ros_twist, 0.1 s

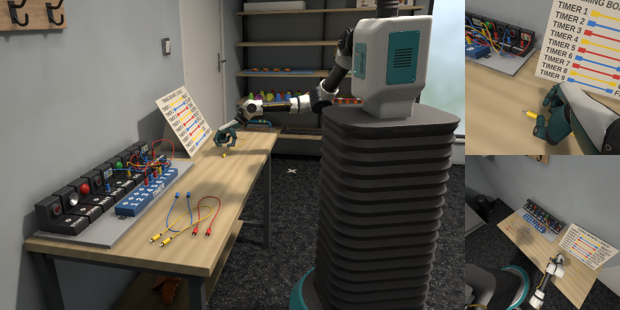R 495 -453 759, 15 39 -91, 93 -36 0, 11, tips 18 28 106, 17 66 108, 7 43 74, -10 40 66, -22 39 59. Base. Camera 597 1165 1307, -8 -94 -34, -100 10 -3

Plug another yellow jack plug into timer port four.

twist: {linear: {x: 0.019, y: 0.038, z: -0.094}, angular: {x: 0.00, y: 0.00, z: 0.00}}
gripper: {position: 0.011}
thumb: {thumb_x: 0.000, thumb_y: 0.000, thumb_z: 0.000}
index: {index_x: 0.000, index_y: 0.000, index_z: 0.000}
middle: {middle_x: 0.000, middle_y: 0.000, middle_z: 0.000}
ring: {ring_x: 0.000, ring_y: 0.000, ring_z: 0.000}
little: {little_x: 0.000, little_y: 0.000, little_z: 0.000}
cmd_vel: {linear: {x: 0.000, y: 0.000}, angular: {z: 0.00}}
